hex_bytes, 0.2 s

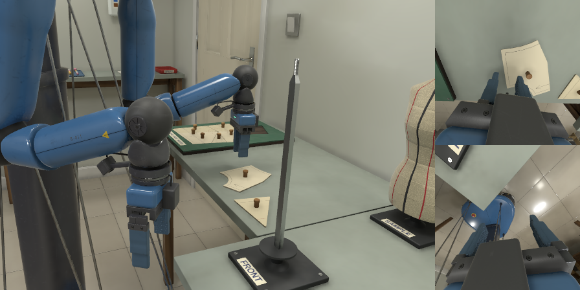R -102 383 576, 0 100 0, -19 0 -98, 94. L 85 389 1094, -1 100 0, 26 1 -97, 38. Base. Camera 456, 1 32 95, 100 -3 0

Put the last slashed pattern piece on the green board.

8008008008008008000007F19988468018096BA97E800800800
